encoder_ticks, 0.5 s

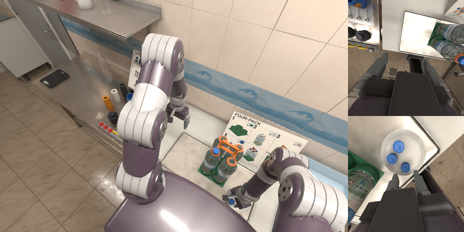R joints -6 67 49 77 -1 -13 48, 303 -160 80, -1 0 -100, -65 -76 0, 42. L joints 15 27 19 111 0 22 -16, 401 279 378, 1 0 -100, -1 -100 0, 94. Torso joints 992. Base. Camera 5 41 1059, 49 32 -81, 55 -84 0
1975,2812,2609,2923,2035,1900,2595,42,2218,2361,2269,3308,2054,2294,1864,94,992,0,0,2048

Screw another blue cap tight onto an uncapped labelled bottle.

1972,2856,2603,2884,2050,1894,2546,42,2217,2362,2269,3307,2053,2296,1865,94,992,0,0,2048
